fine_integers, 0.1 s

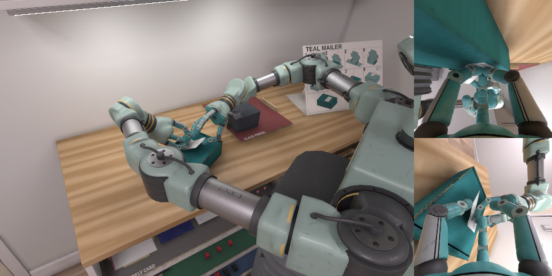R 544 -41 109, 6 95 -31, 76 16 63, 34, tips 0 -30 146, 20 11 147, -20 11 146. L 584 -18 79, -33 -66 -67, 92 -9 -37, 2, tips 0 8 146, 8 -4 146, -9 -5 147. Base. Camera 117 521 650, 45 -65 -62, -81 -59 3
54398,-4093,10854,-9792,-20085,-14985,3386,0,-2981,14602,1968,1124,14663,-1958,1071,14622,58398,-1842,7854,18323,19500,-11366,184,0,765,14553,759,-437,14624,-890,-530,14702,0,0,0

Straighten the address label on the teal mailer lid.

54421,-4129,10816,-9806,-20054,-14951,3337,0,-2780,14703,1974,1114,14665,-1985,1058,14636,58409,-1823,6700,18398,19635,-11251,1861,0,2710,15197,1544,-174,14824,-888,-492,14714,16,-29,0
